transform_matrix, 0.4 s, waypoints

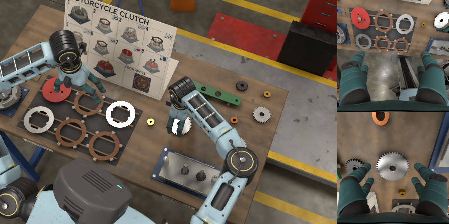R 543 -93 46, 0 0 -100, -100 10 0, 89, tips 19 -53 131, 19 53 131, -19 52 131, -19 -52 131. L 433 200 307, 0 0 -100, 0 -100 0, 112, tips 19 66 131, 19 -66 131, -19 -66 131, -19 66 131. Base. Camera -115 -226 1466, 43 12 -90, 28 -96 1
right matrix: -0.097 -0.995 0.003 0.543 -0.995 0.097 -0.002 -0.093 0.002 -0.004 -1.000 0.046; gripper: 0.089; thumb: 0.019 -0.053 0.131; index: 0.019 0.053 0.131; middle: -0.019 0.052 0.131; ring: -0.019 -0.052 0.131
left matrix: 1.000 0.001 0.002 0.433 0.001 -1.000 -0.002 0.200 0.002 0.002 -1.000 0.307; gripper: 0.112; thumb: 0.019 0.066 0.131; index: 0.019 -0.066 0.131; middle: -0.019 -0.066 0.131; ring: -0.019 0.066 0.131
base: 0.000 0.000 0.000

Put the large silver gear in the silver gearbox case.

right matrix: -0.100 -0.995 0.006 0.543 -0.995 0.100 -0.001 -0.092 0.000 -0.006 -1.000 0.013; gripper: 0.090
left matrix: 1.000 0.001 -0.001 0.433 0.001 -1.000 0.002 0.200 -0.001 -0.002 -1.000 0.307
base: 0.000 -0.001 0.000
